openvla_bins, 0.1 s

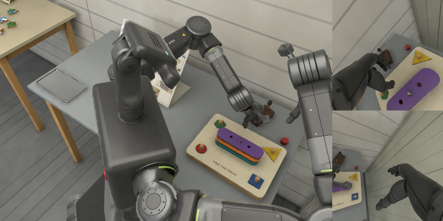R 383 12 721, -1 65 76, 96 -21 19, 96, tips 15 -12 123, 21 106 124, 4 106 125, -13 107 122, -28 104 102. L 336 48 1086, -2 65 76, -78 47 -42, 36, tips 15 -21 125, 24 -72 126, 6 -73 126, -10 -40 66, -21 -39 59. Base. Camera 1010, 1 -65 -76

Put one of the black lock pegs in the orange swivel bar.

128 128 128 128 128 128 255 128 128 128 128 128 128 128 128 128 128 128 128 128 128 128 137 118 136 129 138 138 90 128 128 128 128 129 127 128 127 127 128 128 128 128 128 128 128 128 128
